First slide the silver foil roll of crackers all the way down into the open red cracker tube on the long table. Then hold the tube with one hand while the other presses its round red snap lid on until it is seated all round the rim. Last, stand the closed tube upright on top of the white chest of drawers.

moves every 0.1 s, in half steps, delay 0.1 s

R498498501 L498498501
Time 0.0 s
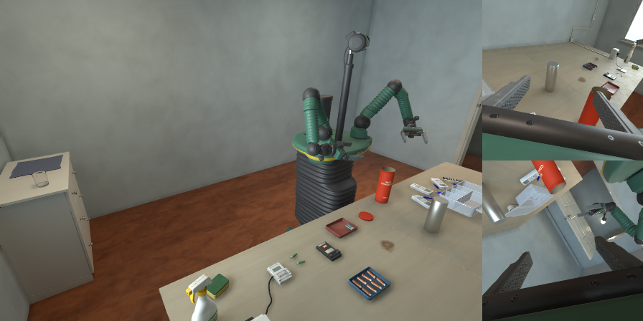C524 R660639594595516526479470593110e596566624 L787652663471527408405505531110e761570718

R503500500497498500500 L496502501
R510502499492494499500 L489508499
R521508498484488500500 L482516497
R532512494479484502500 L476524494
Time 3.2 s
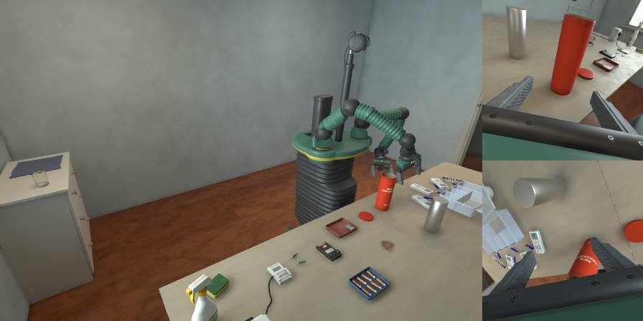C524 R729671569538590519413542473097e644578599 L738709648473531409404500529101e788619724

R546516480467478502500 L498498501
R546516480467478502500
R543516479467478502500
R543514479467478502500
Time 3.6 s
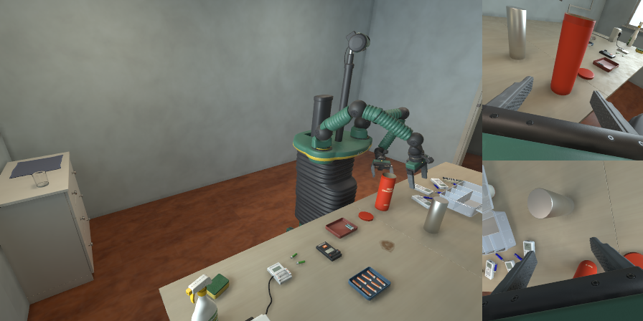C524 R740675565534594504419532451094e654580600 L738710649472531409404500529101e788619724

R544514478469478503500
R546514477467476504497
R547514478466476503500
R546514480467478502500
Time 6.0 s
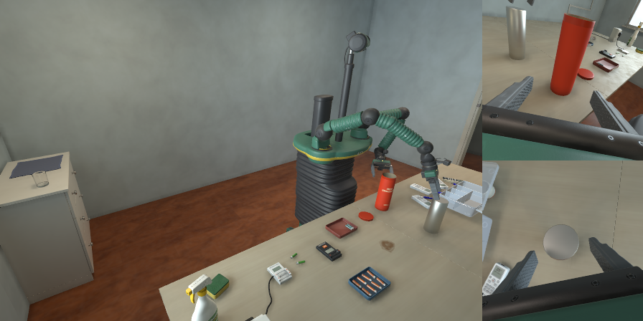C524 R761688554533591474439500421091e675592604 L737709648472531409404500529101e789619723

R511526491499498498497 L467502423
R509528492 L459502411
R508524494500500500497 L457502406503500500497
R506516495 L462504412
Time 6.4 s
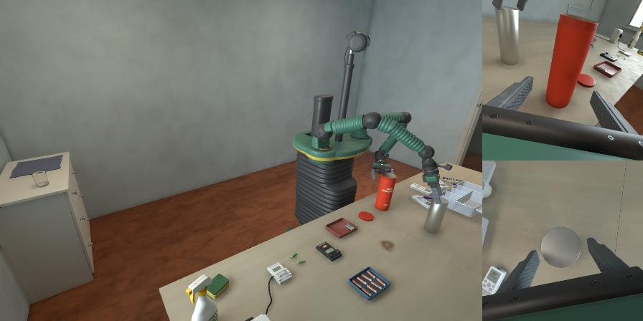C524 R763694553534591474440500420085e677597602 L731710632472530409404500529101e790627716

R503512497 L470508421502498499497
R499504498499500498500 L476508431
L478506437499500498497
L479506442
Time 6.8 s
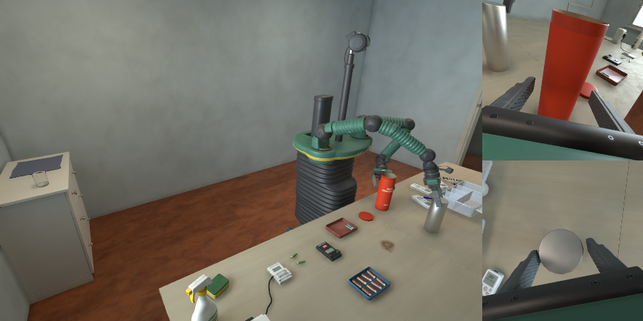C524 R765697552534591474440500420082e679601602 L724712615473531409404500529095e790635703

L481508443
L484506453
L488502468
L493500482
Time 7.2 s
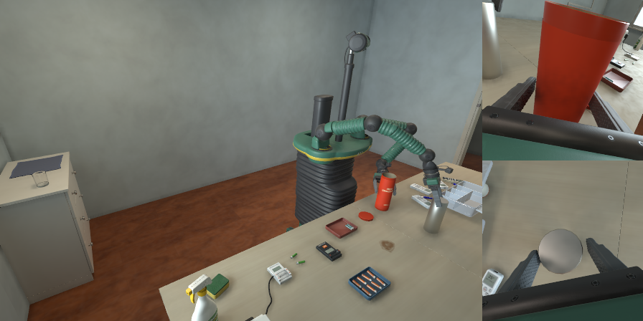C524 R765697552534590474440500420082e679601602 L721714603472531409404500529092e789639693

L496498495500498500497
hold
R498498501500500500497 L498496501500500500500
L498498501500500500497
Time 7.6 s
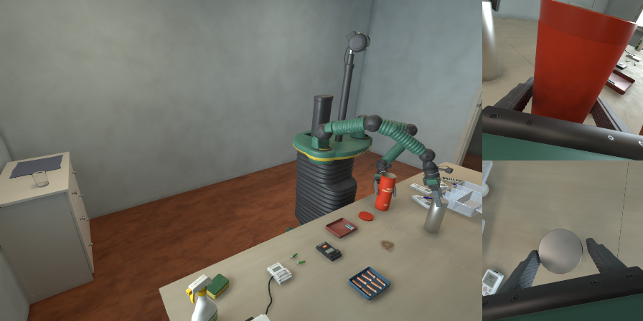C524 R765697552534590474440500420082e679601602 L720714601473531409404500528089e788640691

R497498500500500500497
L497498500500500500497
R496496501500500500497 L497496500
L497496500500500500497
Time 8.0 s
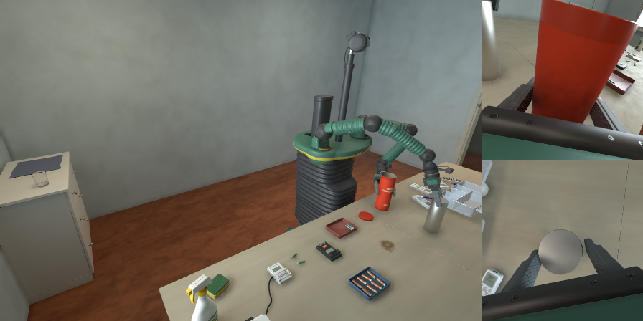C524 R765698551534591474440500420076e679601602 L720714601473531409404500529083e788640691

R498496501500500500497
L498498501500500500497
R496496501500500500497
R496496501
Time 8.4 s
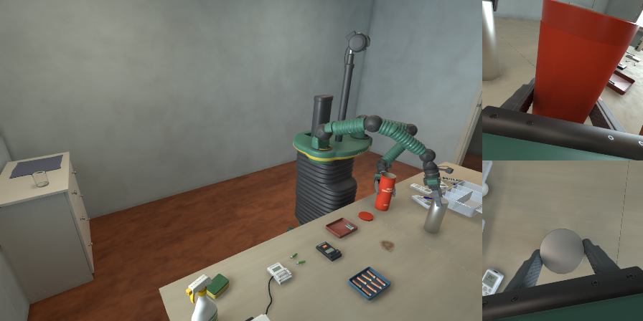C524 R765697552533591474440500420070e679601602 L720714601473531409404499529079e788640691

L497498503502500499497
hold
hold
L497498500
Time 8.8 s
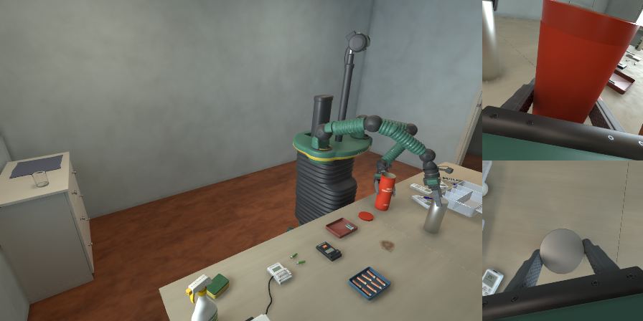C524 R765697552533591474440499420070e679601602 L720714601473531409404500529078e788639691

hold
hold
R497478500
R497458500500500497500
R494432502
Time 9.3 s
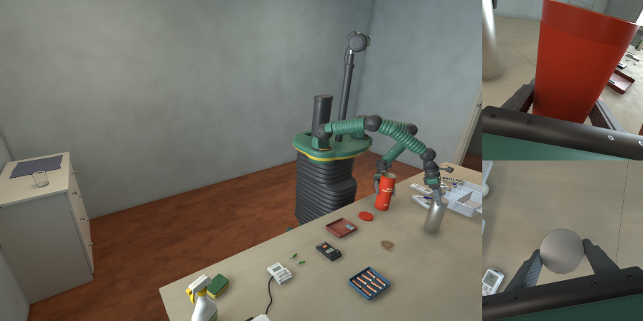C524 R765695551533591474440500420070e679600602 L720714601473532409404500529078e788639690

R492412506502498499500
R485398513503498497500
R475394516505496496500
R463396524507494496500
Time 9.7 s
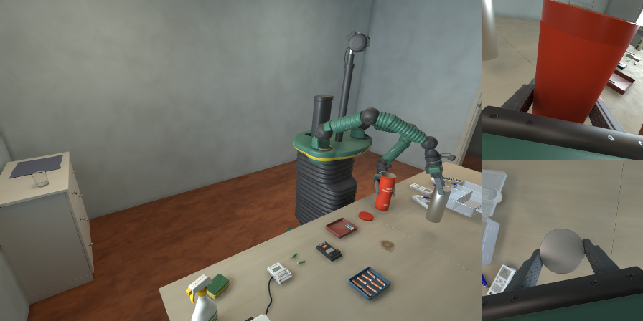C524 R763677553535590476440502420070e674591604 L720714601473531409404500529078e788639690

R456398532509492495500
R449404538510490494500e429444505
R444408539512490492500
R443410541513490494500
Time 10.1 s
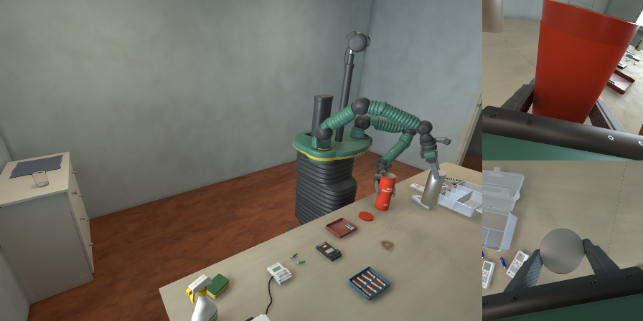C524 R754657560540590484445509417070e661578606 L720714601473531409404500529078e788639690

R442410543513490494500
R439414549512490492500
R437422556512490492500
R431438567510492494500
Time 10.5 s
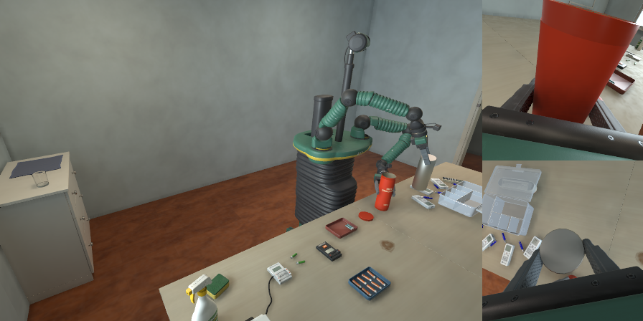C524 R742640569546589494452519414070e646567611 L720714601473531409404500529078e788639690

R428456576507494496500
R429478584506496498500
R432494587
R438504581
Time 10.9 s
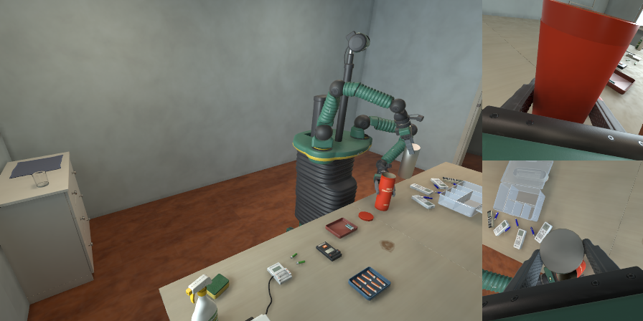C524 R728633585549587500456525414070e633557627 L720714601473531409404500529078e788639690

R447510571
R462510551
R475506532501500502500e541504576
R486500517
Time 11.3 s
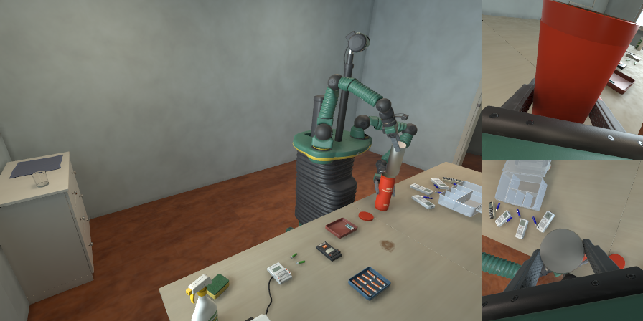C524 R719635598549587500456525414070e638552654 L720714601473531409404500529078e788640690

hold
hold
hold
R496496501
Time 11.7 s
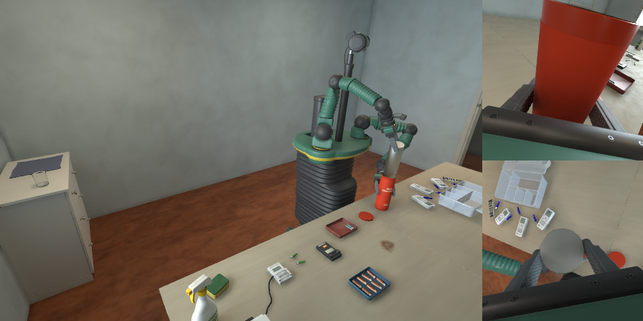C524 R718635599548588500456525414070e641553660 L720714601473532409404500529078e788639690

Re492498494
Re481496484
Re478496480
Re482498481
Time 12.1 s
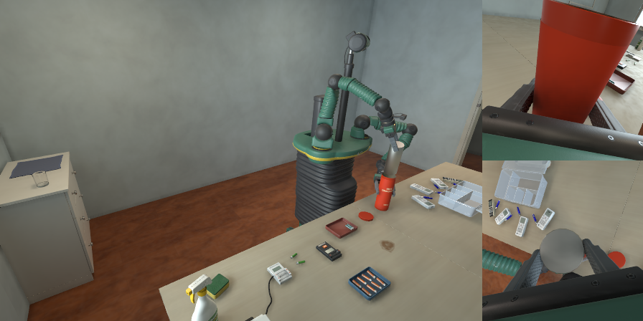C524 R718635599548588501456525414070e640552658 L720714601473531409404499529078e788639690

hold
Re488498486
hold
Re488500486
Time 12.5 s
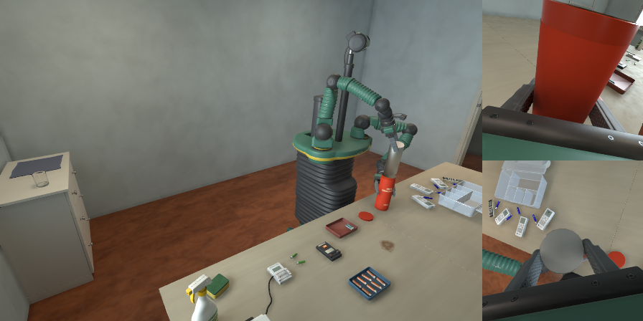C524 R718635599548588501456525414070e637552656 L720714601473532409404500529078e788639690

hold
hold
R497506503e495498491
R497518505e494500490
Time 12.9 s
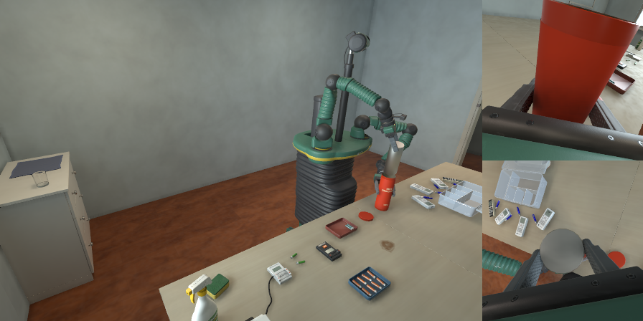C524 R718635599548588500456525414070e635552654 L720714601473532409404500529078e788639690

R495520504e499500490
R493516498
R493512495498500501500
R493510495497500503500
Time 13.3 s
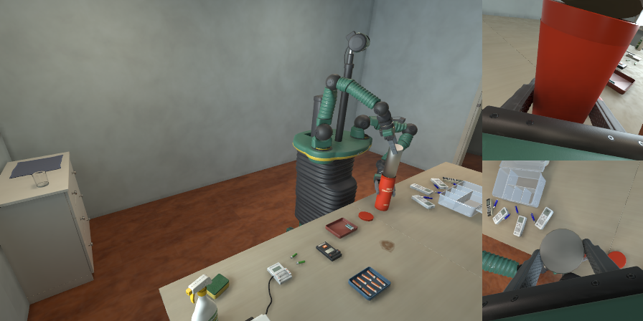C524 R717640599548588500456525414070e635552652 L720714601473532409404500529078e788639690

R498508504493500504500
R504506515487500506500
R509504526482500507500
R512502532481500508500
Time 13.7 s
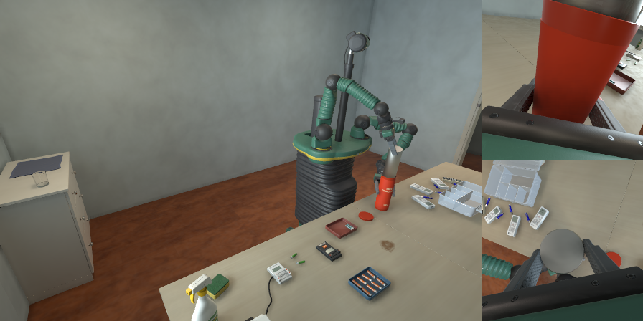C524 R718642600545589495455518413070e635552653 L720714601473532409404500529078e788639690

R513510534482498510500
R512520529485498510500
R509528523488500508500
R506536516491500505500
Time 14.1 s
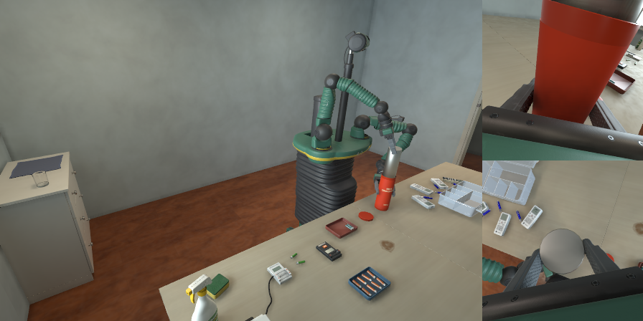C524 R721645606539590484454504411070e634552657 L720714601473532409404500529079e788639690

R501562510494500502500
R498586504
R497598500
R497596500
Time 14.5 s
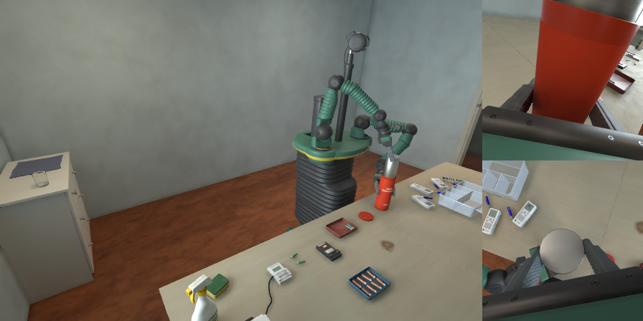C524 R722660608537591480454499411070e638552650 L720714601473532409404500529079e788640690

R497588503
R495578504
R495560504
R496542501500500500533
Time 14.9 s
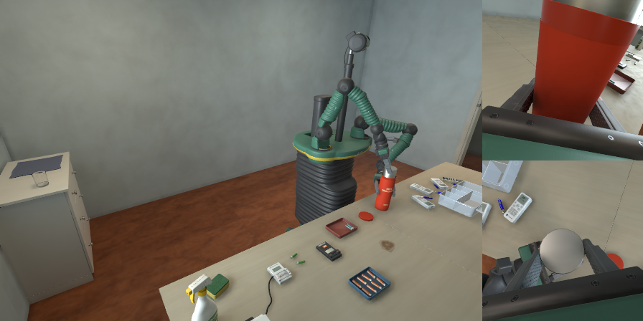C524 R722678608538591481454500411070e648556638 L720714601473532409404500529079e788639690

R496522501
hold
hold
hold
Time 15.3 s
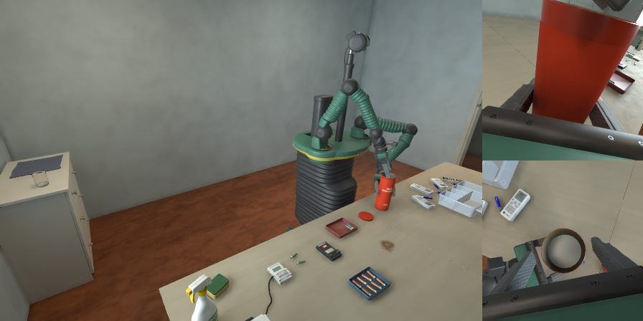C524 R722683608538591481454500411103e654557638 L720714601473532409404499529079e788639690

hold
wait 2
R493480498
R486462493
R470448481501508502500
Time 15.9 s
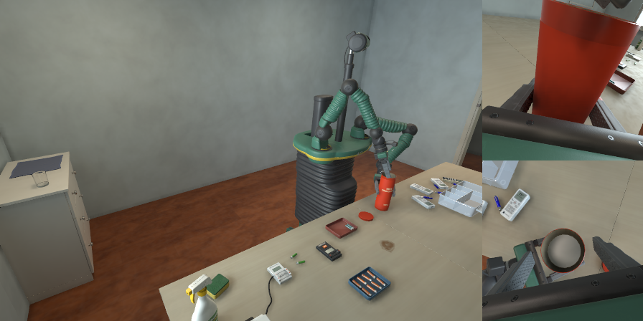C524 R722681608538591480454500411103e652557638 L720714601473531409404499529079e788639690

R451446470503514503500
R431466459505524506500
R414494447508532509500
R407512443509536511500
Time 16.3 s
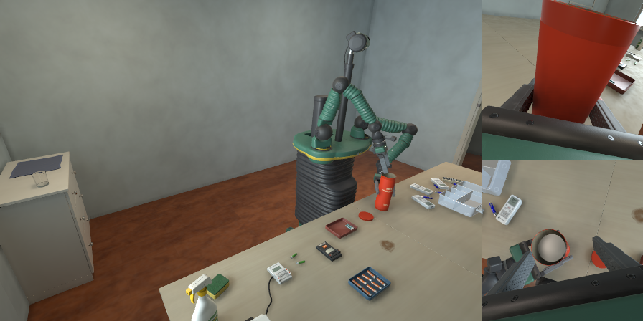C524 R713672602533592478446500416103e641554641 L720714601473532409404500529079e788639690

R407522443509536511500
R415544449508532509500
R430568457506524508500
R451590470504516505500
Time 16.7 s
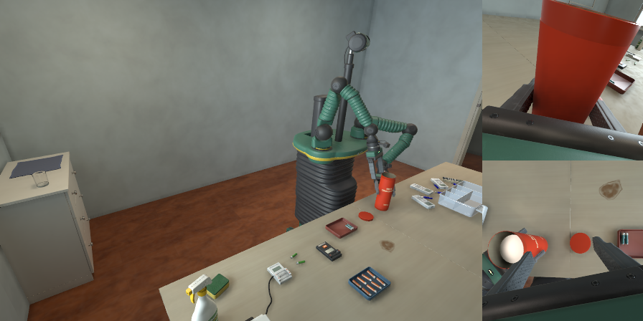C524 R695678590522595478427501432103e639554637 L720714601473532409404500529079e788639690

R471602485
R485608494
R489608499498500501500
R490606498
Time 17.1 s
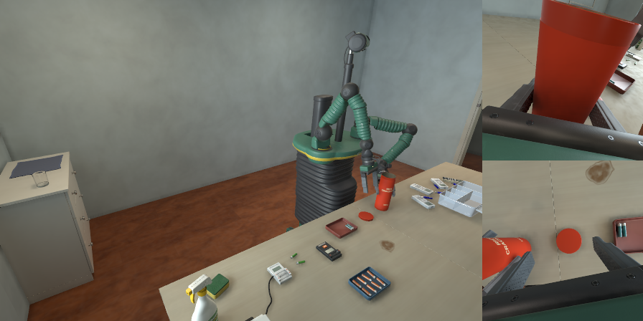C524 R688699586518596479422501438103e653562624 L720714601473532409404500529079e788639690

R490604495
R492596494
R490584495
R495560497
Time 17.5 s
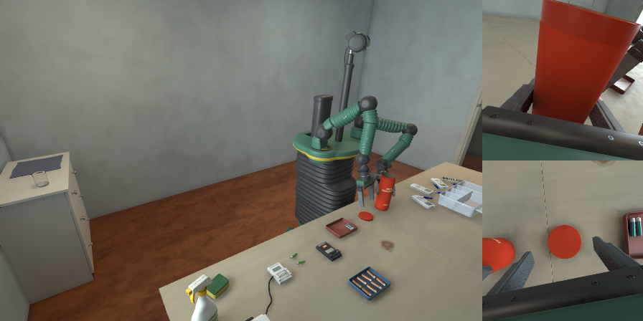C524 R686722585517596479422500438103e677580618 L720714601473532409404499529079e788639690

R497538500
R497516503
R498504501
hold
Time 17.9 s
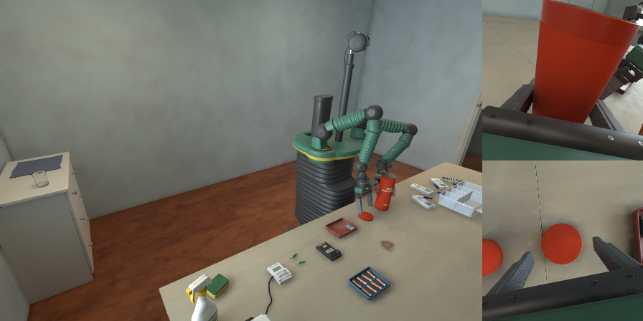C524 R685731584518596478422500438103e684590616 L720714601473532409404499529079e788639690

hold
hold
hold
R500512497
R503526495499500498497
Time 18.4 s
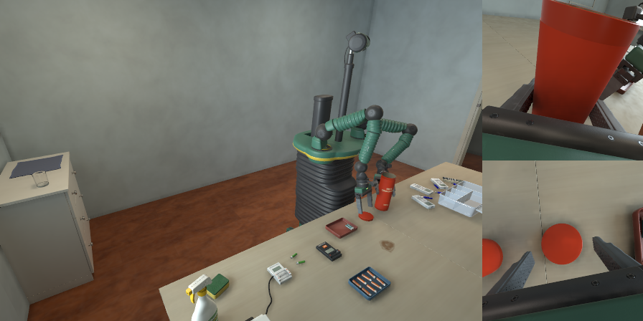C524 R685731584518596478422500438103e684590616 L720714601473532409404499529079e788639690

R505536493
R506536492500500500497
R505532493e519538497
R503524495e517530501
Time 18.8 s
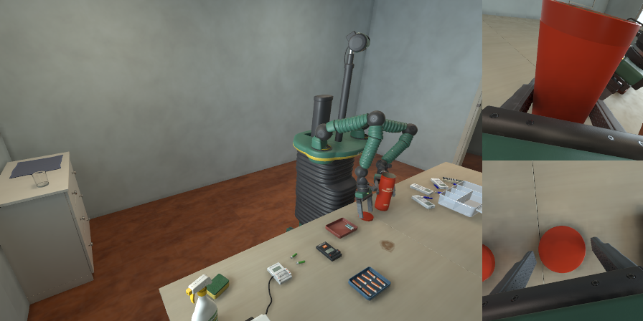C524 R687739583518596478422500438097e688598614 L720714601473532409404499529079e788639690

R502512499e508518501
Re502506499
hold
R497498500499500498497
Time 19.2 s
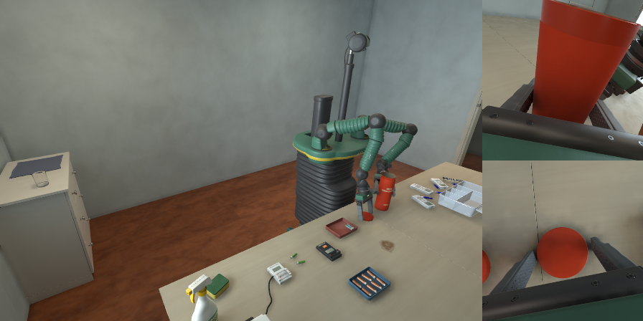C524 R687742582518596478422500437097e690602614 L720714601473532409404499529079e788639690

R497498500
hold
R498496501500500500497
hold
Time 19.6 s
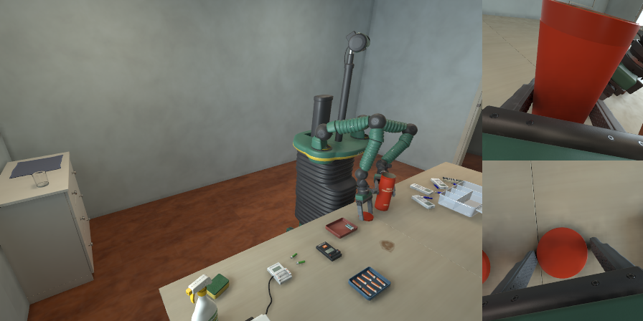C524 R687742582518596478422500437091e690602614 L720714601473532409404499529079e788639690

R498498501500500500497
hold
R497498500500500500497
hold
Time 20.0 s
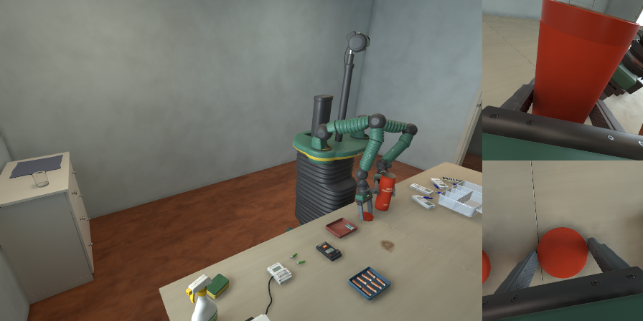C524 R688742582518596478422500437085e690602614 L720714601473532409404499529079e788639690

R497498500500500500497
hold
hold
R498498501
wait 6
R500480500
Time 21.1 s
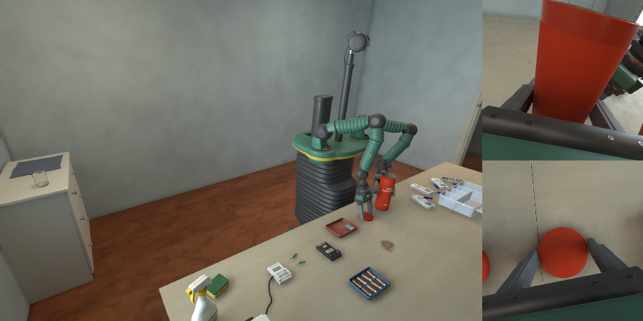C524 R687742582518596478422500438085e690602614 L720714601473532409404499529079e788639690

R500460500
R497436500
R497418500
R498402501
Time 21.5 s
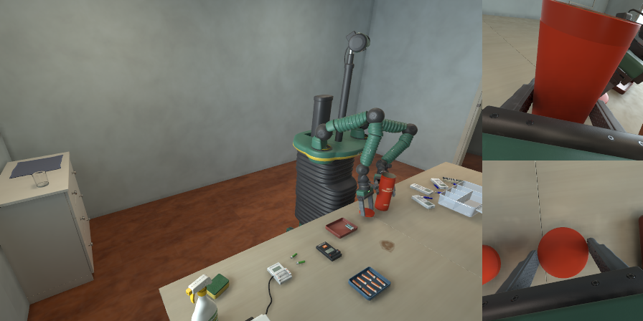C524 R688732582518596478422500438085e687594616 L720714601473531409404499529079e788640690

R498394501
R497392500
R498392501
R497392500
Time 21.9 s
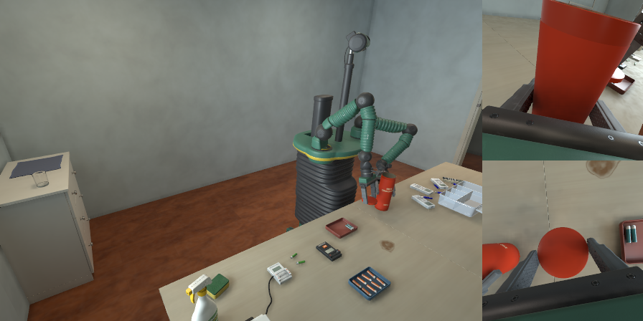C524 R688711582518596477422500438085e671573620 L720714601473531409404499529079e788640690

R497390497
R500388500
R510392505501496502500
R533412524504488502500
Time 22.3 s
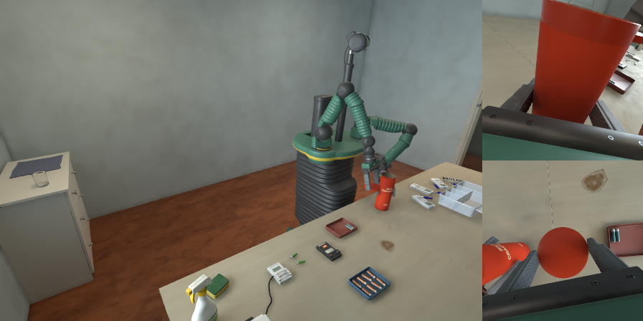C524 R688688582517596477422499438085e643559625 L720714601473531409404500529079e788640691

R560434541507480505500
R581464552508474506500
R590490560509470508500
R591506562509470508500
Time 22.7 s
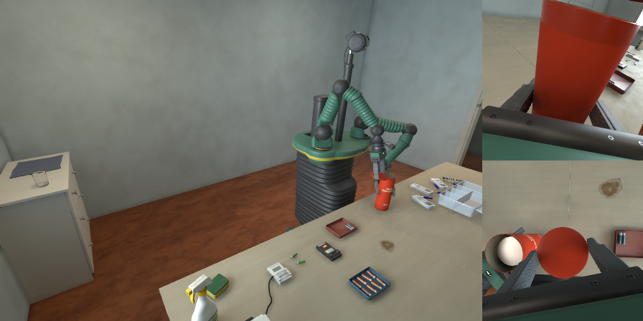C524 R701677591516597483432498427085e639556631 L720714601473531409404500529079e788640690

R589508561508470506500
R578508555505474506500
R566506547504478505500
R547504534504484502500
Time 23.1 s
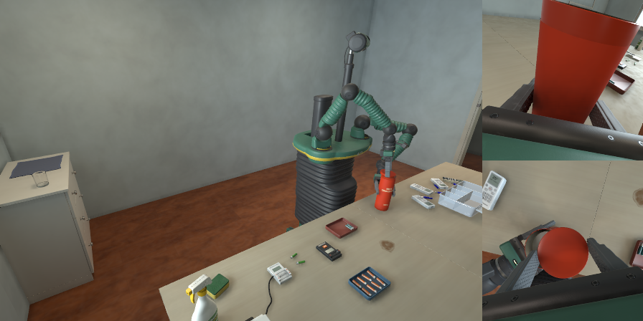C524 R719679603513599491448499414085e649561623 L720714601473531409404499529079e788640690

R529500522503490500500
R512498511503494500500
R501498504
hold
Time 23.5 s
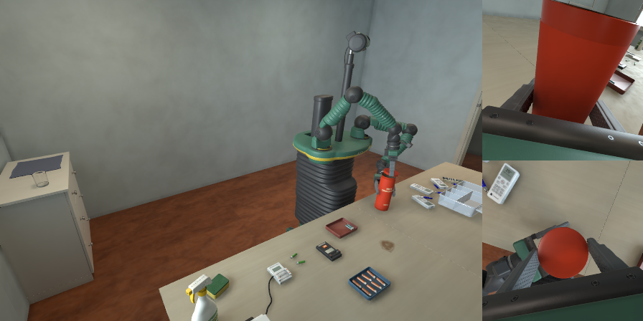C524 R725680607512599494454500411085e654565620 L720714601473531409404499529079e788640690

R497496500499500498500
hold
R498498501
hold
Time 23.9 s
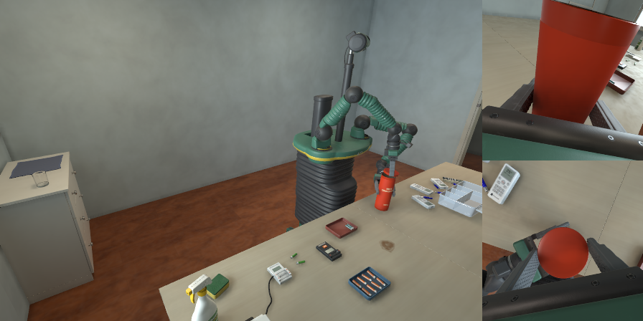C524 R725679607512599493455500411085e654564620 L720714601473531409404499529079e788640690

R497498500
R496500501
R495508504
R497514505
R497514503
